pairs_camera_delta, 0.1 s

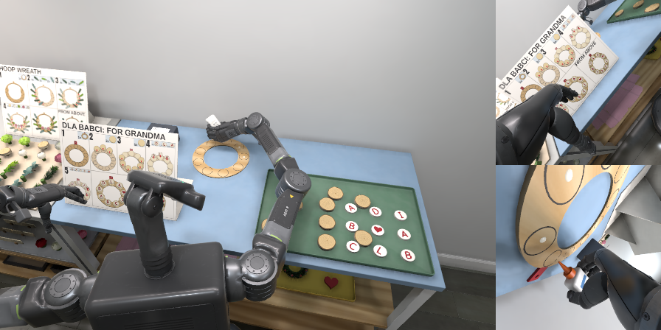R -131 -155 1304, -51 -40 76, -74 66 -15, 38, tips 16 19 124, 21 71 125, 4 71 125, -13 71 122, -28 68 109. L -532 144 899, 4 68 73, -52 64 -57, 96, tips 15 12 123, 21 -106 124, 4 -106 125, -13 -107 122, -28 -104 102. Base. Camera 880, -1 -70 -71

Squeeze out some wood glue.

R: position x=-2 y=+5 z=+8 rotation rx=+0.1 ry=+0.1 rz=+0.2 grip=-15 thumb thumb_x=+0 thumb_y=+11 thumb_z=-2 index index_x=+0 index_y=-6 index_z=-1 middle middle_x=+0 middle_y=-2 middle_z=-1 ring ring_x=+0 ring_y=-1 ring_z=+0 little little_x=+0 little_y=+0 little_z=+0 | L: position x=+0 y=+0 z=+0 rotation rx=+0.0 ry=+0.0 rz=+0.0 | base forward=+0 left=+0 turn_left=+0.0
